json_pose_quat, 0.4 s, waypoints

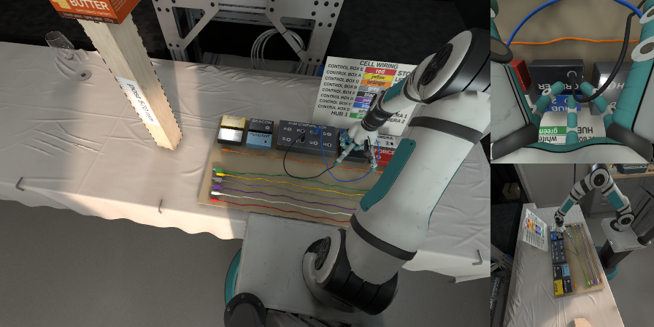R 555 -150 92, -2 1 -100, 81 59 -1, 102, tips 0 -118 127, 112 -36 129, 13 18 147, -21 29 147, -21 -7 147. Base. Camera 6 197 870, 46 8 -88, 17 -99 0
{"arm": {"position": [0.555, -0.150, 0.092], "rotation": [0.009, -0.452, -0.892, 0.001], "gripper": 0.102, "thumb": [0.000, -0.118, 0.127], "index": [0.112, -0.036, 0.129], "middle": [0.013, 0.018, 0.147], "ring": [-0.021, 0.029, 0.147], "little": [-0.021, -0.007, 0.147]}, "base": [0.000, 0.000, 0.000]}

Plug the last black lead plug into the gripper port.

{"arm": {"position": [0.554, -0.150, 0.095], "rotation": [0.004, -0.451, -0.893, 0.000], "index": [0.112, -0.037, 0.129], "middle": [0.011, 0.015, 0.147], "ring": [-0.024, 0.032, 0.147], "little": [-0.019, -0.006, 0.147]}}
